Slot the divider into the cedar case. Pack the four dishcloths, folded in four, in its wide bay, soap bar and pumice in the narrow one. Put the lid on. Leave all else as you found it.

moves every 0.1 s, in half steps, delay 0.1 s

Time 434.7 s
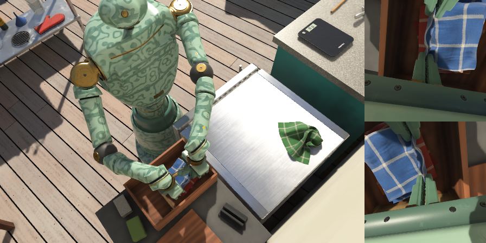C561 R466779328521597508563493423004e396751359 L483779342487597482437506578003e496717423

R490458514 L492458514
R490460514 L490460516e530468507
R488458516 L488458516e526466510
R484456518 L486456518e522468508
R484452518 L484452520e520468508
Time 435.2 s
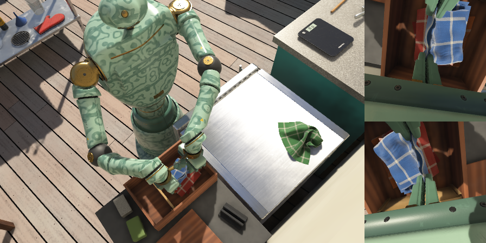C561 R464770332521597508563493422004e392746355 L480769345488597480437508577003e504710425

R486452518 L486452518e516468508
R492452512 L492452510
R496452504 L496454504
R498452500 L498454502
R500456500 L500456502
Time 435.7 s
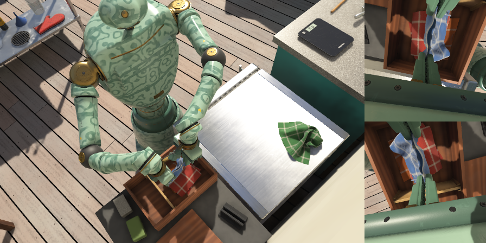C561 R461757335521597508563493422004e388737350 L477757348488597481437507577003e507702427

R500472502 L500472500
hold
R500498500 L500498500
hold
R500498502
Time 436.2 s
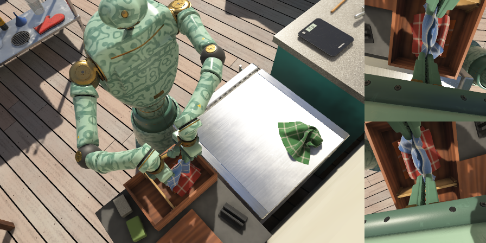C561 R461751335521597508563493422004e388732349 L477751348488597481437507577003e507699427

hold
hold
hold
hold
hold
